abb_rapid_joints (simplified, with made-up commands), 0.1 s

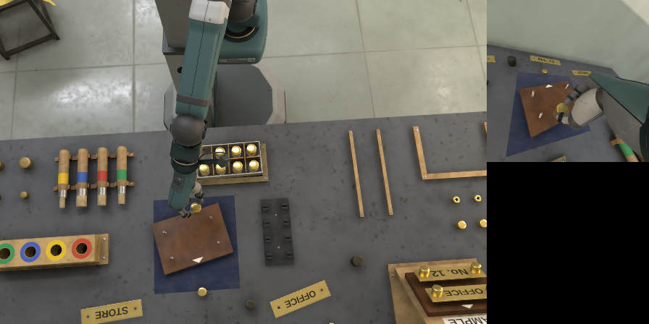R joints 104 17 99 23 27, -56 -593 106, 24 -18 -96, -57 -82 1, 12, tips 15 27 124, 15 65 125, 7 45 65. Torso joints 477. Base. Camera 55 -785 1207, 1 27 -96, 100 -2 1
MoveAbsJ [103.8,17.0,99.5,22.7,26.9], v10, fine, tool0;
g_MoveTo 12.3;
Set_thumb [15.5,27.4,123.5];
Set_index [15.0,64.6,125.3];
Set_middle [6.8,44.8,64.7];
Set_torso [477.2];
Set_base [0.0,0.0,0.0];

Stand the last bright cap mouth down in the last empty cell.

MoveAbsJ [104.5,9.4,110.1,20.2,26.8], v500, fine, tool0;
g_MoveTo 0.0;
Set_thumb [16.2,33.5,122.0];
Set_index [16.2,58.3,123.7];
Set_middle [6.8,44.9,64.6];
